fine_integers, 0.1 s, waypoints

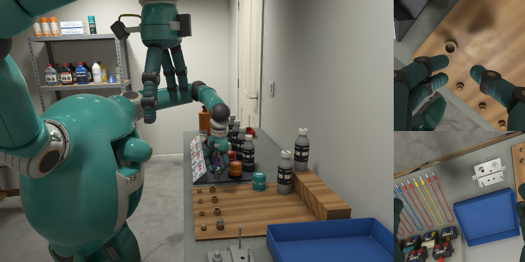R 388 -327 492, 0 0 -100, 0 100 0, 126, tips 0 -75 146, 12 74 147, -12 74 147. L 385 211 120, -8 6 -100, 84 -54 -10, 24, tips 0 21 145, 12 -20 146, -12 -20 146. Base. Camera 534 -736 572, -22 93 -29, 98 22 -4
38828,-32692,49240,-9,-31406,-14,12610,0,-7489,14558,1151,7364,14674,-1152,7364,14674,38496,21131,11982,-26765,-14624,633,2400,0,2106,14525,1151,-1976,14626,-1151,-2032,14603,0,0,0

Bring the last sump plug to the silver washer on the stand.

38755,-32659,49239,-17,-31421,-5,12610,0,-7487,14559,1152,7361,14675,-1152,7361,14675,39559,16071,10788,-26980,-14326,638,2394,0,2100,14521,1152,-2023,14619,-1151,-2120,14621,5,-6,-3
